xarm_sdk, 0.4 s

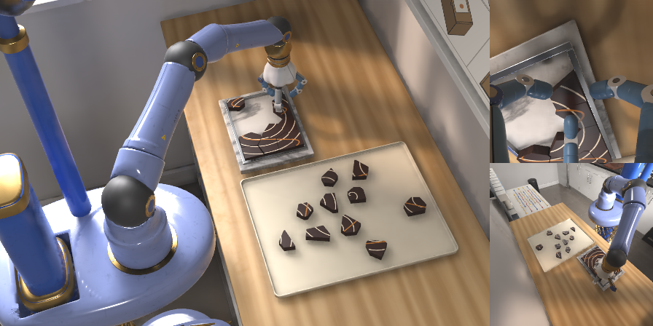R 521 410 877, 1 0 -100, 58 -82 0, 46, tips 0 -31 132, 27 15 132, -27 15 133. Base. Camera 118 -1040 2428, 12 63 -77, 96 -28 -8
arm.set_servo_cartesian([521.2, 409.9, 876.9, 180.0, -0.4, 35.4])
arm.set_gripper_position(274)
arm.move_thumb(0.0, -31.3, 132.2)
arm.move_index(26.8, 15.0, 132.4)
arm.move_middle(-26.7, 14.9, 132.9)
base.move(0.0, 0.0, 0.0)

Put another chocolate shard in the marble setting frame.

arm.set_servo_cartesian([524.6, 362.2, 897.6, 180.0, -0.5, 37.8])
arm.set_gripper_position(276)
arm.move_thumb(0.0, -31.2, 132.2)
arm.move_index(27.0, 15.3, 132.4)
arm.move_middle(-26.9, 15.1, 132.9)
base.move(0.1, -0.1, 0.0)
